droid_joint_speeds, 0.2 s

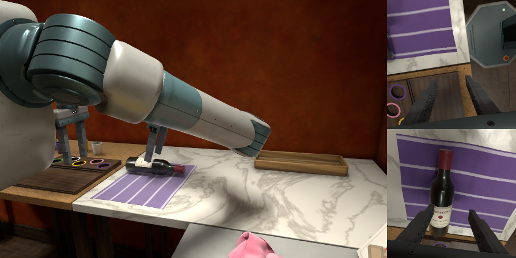R joints 57 33 -58 109 75 -92 -24, 565 -92 93, 1 33 -95, -100 0 0, 73. L joints 106 27 -115 137 -94 68 18, 395 104 131, 0 0 -100, -100 0 0, 60. Torso joints 712. Base. Camera -255 -530 422, 92 31 -25, 31 -95 -4

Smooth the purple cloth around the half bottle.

[-0.04, 0.20, -0.16, 0.66, -0.09, -0.35, 0.50, 0.54, -0.25, -0.51, 0.00, -0.28, -0.17, -0.04, 0.32, 0.58, -0.002, 0.000, 0.000, 0.00]
